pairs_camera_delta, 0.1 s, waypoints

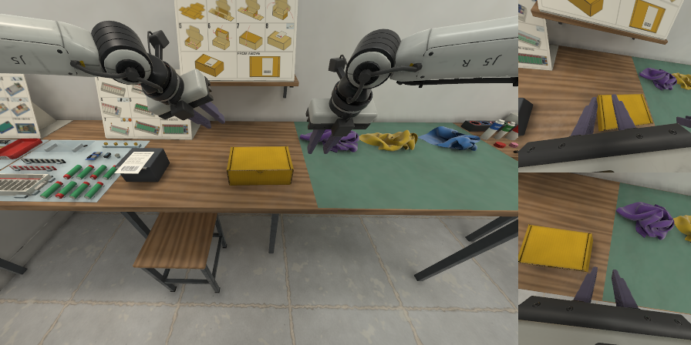R 172 -70 502, 0 39 92, 100 0 0, 35. L -131 -150 503, 27 9 96, 94 -25 -24, 35. Base. Head 0 43. Camera 452, 0 -73 -68

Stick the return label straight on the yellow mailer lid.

R: position x=+0 y=+0 z=-1 | L: position x=+10 y=+18 z=-4 rotation rx=-2.3 ry=+5.2 rz=-2.2
